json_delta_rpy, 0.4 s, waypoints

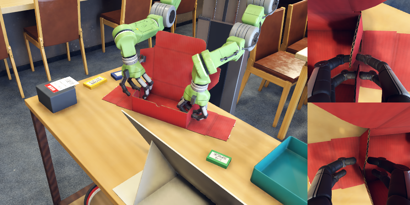R 494 -130 34, -13 18 -98, 0 98 18, 22, tips 19 -12 133, 18 26 133, -18 40 140, -18 -40 141. L 481 113 15, -15 -13 -98, -11 99 -12, 0, tips 18 -1 140, 18 -16 132, -18 -8 123, -18 9 122. Base. Camera 1336 440 672, -72 -42 -56, -53 85 4

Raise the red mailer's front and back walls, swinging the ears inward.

{"right": {"position": {"x": 14.6, "y": 0.3, "z": 32.7}, "rotation": {"roll": -1.0, "pitch": -2.2, "yaw": 3.2}, "grip": 0.36, "thumb": {"thumb_x": 0.0, "thumb_y": -17.9, "thumb_z": -1.6}, "index": {"index_x": 0.0, "index_y": 6.0, "index_z": -1.8}, "middle": {"middle_x": 0.0, "middle_y": 2.3, "middle_z": 3.0}, "ring": {"ring_x": 0.0, "ring_y": -2.2, "ring_z": 3.1}}, "left": {"position": {"x": -2.1, "y": -2.6, "z": -7.0}, "rotation": {"roll": 0.7, "pitch": 1.4, "yaw": 0.0}, "thumb": {"thumb_x": 0.6, "thumb_y": -14.1, "thumb_z": -10.2}, "index": {"index_x": 0.0, "index_y": 13.5, "index_z": -5.6}, "middle": {"middle_x": 0.0, "middle_y": 9.1, "middle_z": -4.7}, "ring": {"ring_x": 0.0, "ring_y": -8.9, "ring_z": -4.4}}, "base": {"forward": 0.1, "left": 0.0, "turn_left": 0.0}}
